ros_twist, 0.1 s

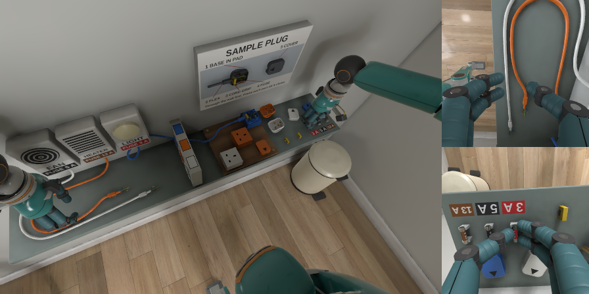R 502 -395 21, 0 0 -100, -6 100 0, 3, tips 0 -10 145, 12 10 147, -12 10 147. L 445 376 87, 0 0 -100, 100 5 0, 30, tips 0 24 146, 12 -23 147, -12 -23 147. Base. Camera 212 94 633, 43 -21 -88, -35 -93 5

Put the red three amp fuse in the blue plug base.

right_twist: {linear: {x: 0.001, y: -0.002, z: 0.062}, angular: {x: 0.00, y: 0.00, z: 0.00}}
right_gripper: {position: 0.000}
right_thumb: {thumb_x: 0.000, thumb_y: 0.000, thumb_z: 0.000}
right_index: {index_x: 0.000, index_y: 0.000, index_z: 0.000}
right_middle: {middle_x: 0.000, middle_y: 0.000, middle_z: 0.000}
left_twist: {linear: {x: 0.000, y: 0.000, z: 0.000}, angular: {x: 0.00, y: 0.00, z: 0.00}}
left_gripper: {position: 0.030}
left_thumb: {thumb_x: 0.000, thumb_y: 0.000, thumb_z: 0.000}
left_index: {index_x: 0.000, index_y: 0.000, index_z: 0.000}
left_middle: {middle_x: 0.000, middle_y: 0.000, middle_z: 0.000}
cmd_vel: {linear: {x: 0.000, y: 0.000}, angular: {z: 0.00}}
